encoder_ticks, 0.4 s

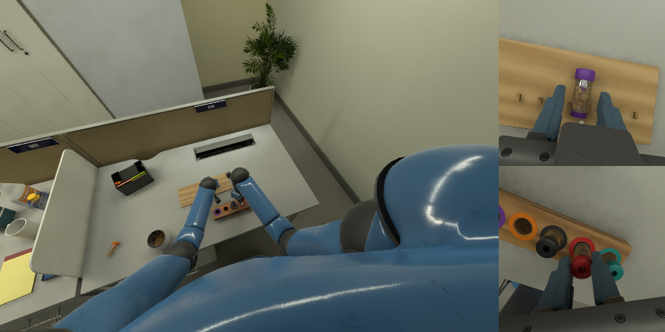R joints -16 5 92 0 -97 162, 451 -108 93, -1 1 -100, 56 -83 -1, 26. L joints -24 20 57 -17 -52 35, 610 34 43, 50 3 -87, 6 -100 0, 42. Torso joints 758. Base. Camera 98 -24 922, 53 -19 -83, -33 -94 0
1866,2103,3098,2052,941,3894,26,1773,2273,2702,1852,1462,2449,42,758,0,0,2048

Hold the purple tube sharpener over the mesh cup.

1865,2103,3059,2051,980,3894,18,1778,2309,2613,1841,1514,2464,34,758,0,0,2048
